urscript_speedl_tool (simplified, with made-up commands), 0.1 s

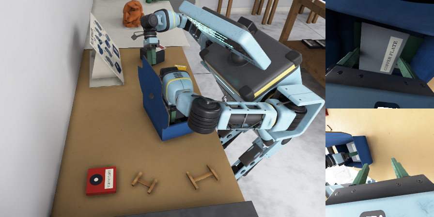R -35 697 1170, 8 84 -53, -33 53 78, 64. L 49 800 893, 0 100 1, -37 -1 93, 105. Base. Camera 841, 2 66 75, 100 -3 0

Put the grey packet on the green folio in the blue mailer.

right: speedl(in_tool([0.000, 0.000, 0.000, 0.00, 0.00, 0.00]), a=5)
right: rq_move(107)
left: speedl(in_tool([-0.002, 0.002, 0.033, 0.00, 0.00, 0.00]), a=5)
left: rq_move(28)
set_base([0.000, 0.000, 0.00])
